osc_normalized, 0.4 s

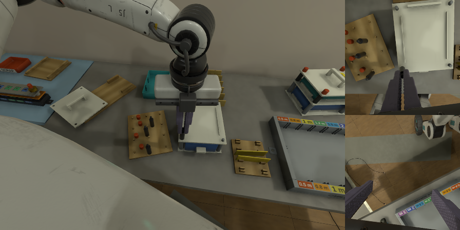R 329 -425 218, 0 0 -100, 30 95 0, 128. L 367 129 125, 0 0 -100, 47 -88 0, 6. Base. Head 29 52. Camera 136 36 495, 55 30 -78, 48 -88 0

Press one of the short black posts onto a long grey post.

[0.000, 0.000, 0.000, 0.000, 0.000, 0.000, -1.00, 0.000, -0.003, -0.107, 0.000, 0.000, 0.000, 1.00, 0.000, 0.000, 0.000, 0.000, 0.000]
